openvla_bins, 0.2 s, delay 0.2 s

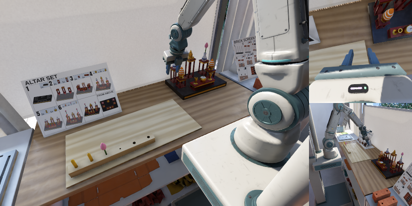R 95 -169 803, -5 55 83, 94 -25 22, 44. Base. Camera 587, -6 -80 -60

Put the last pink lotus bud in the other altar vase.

104 152 110 124 123 125 102 128 128 128
